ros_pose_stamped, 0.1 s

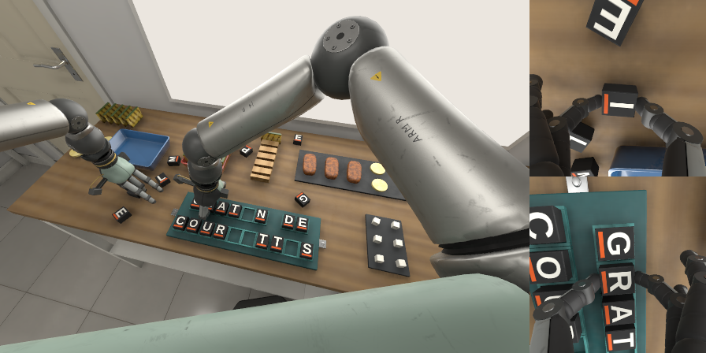R 475 125 36, 14 16 -98, 94 -33 8, 35, tips 0 -28 145, 23 78 145, 0 25 146, -23 77 145. L 571 382 27, -2 -4 -100, 41 91 -4, 34, tips 0 28 145, 23 -89 139, 0 -24 146, -23 -87 141. Base. Camera 128 -7 640, 58 -8 -81, -13 -99 0
right_pose: {position: {x: 0.4749, y: 0.1246, z: 0.0364}, orientation: {x: -0.808, y: -0.580, z: -0.106, w: 0.024}}
right_gripper: {position: 0.0352}
right_thumb: {thumb_x: 0.0000, thumb_y: -0.0278, thumb_z: 0.1446}
right_index: {index_x: 0.0230, index_y: 0.0782, index_z: 0.1446}
right_middle: {middle_x: 0.0000, middle_y: 0.0251, middle_z: 0.1464}
right_ring: {ring_x: -0.0230, ring_y: 0.0774, ring_z: 0.1451}
left_pose: {position: {x: 0.5708, y: 0.3824, z: 0.0266}, orientation: {x: -0.212, y: -0.977, z: 0.021, w: 0.005}}
left_gripper: {position: 0.0344}
left_thumb: {thumb_x: 0.0000, thumb_y: 0.0284, thumb_z: 0.1445}
left_index: {index_x: 0.0230, index_y: -0.0892, index_z: 0.1394}
left_middle: {middle_x: 0.0000, middle_y: -0.0237, middle_z: 0.1461}
left_ring: {ring_x: -0.0230, ring_y: -0.0867, ring_z: 0.1405}
base: {forward: 0.0000, left: 0.0000, turn_left: 0.000}

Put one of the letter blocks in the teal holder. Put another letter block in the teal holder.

right_pose: {position: {x: 0.4749, y: 0.1248, z: 0.0345}, orientation: {x: -0.808, y: -0.580, z: -0.106, w: 0.023}}
right_gripper: {position: 0.0357}
right_thumb: {thumb_x: 0.0000, thumb_y: -0.0288, thumb_z: 0.1446}
right_index: {index_x: 0.0230, index_y: 0.0781, index_z: 0.1446}
right_middle: {middle_x: 0.0000, middle_y: 0.0260, middle_z: 0.1464}
right_ring: {ring_x: -0.0230, ring_y: 0.0778, ring_z: 0.1451}
left_pose: {position: {x: 0.5706, y: 0.3805, z: 0.0432}, orientation: {x: -0.216, y: -0.976, z: 0.021, w: 0.006}}
left_gripper: {position: 0.0191}
left_thumb: {thumb_x: 0.0000, thumb_y: 0.0174, thumb_z: 0.1416}
left_index: {index_x: 0.0230, index_y: -0.0822, index_z: 0.1434}
left_middle: {middle_x: 0.0000, middle_y: -0.0076, middle_z: 0.1410}
left_ring: {ring_x: -0.0230, ring_y: -0.0797, ring_z: 0.1445}
base: {forward: 0.0002, left: -0.0001, turn_left: 0.000}
